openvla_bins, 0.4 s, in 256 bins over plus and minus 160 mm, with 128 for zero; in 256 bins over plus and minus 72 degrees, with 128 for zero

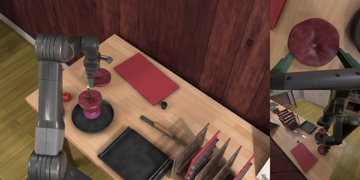R -200 -70 1778, 0 61 79, -19 78 -60, 108. Base. Camera 1420, 0 -61 -79

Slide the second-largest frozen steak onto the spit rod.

126 108 64 128 129 129 192 128 128 128
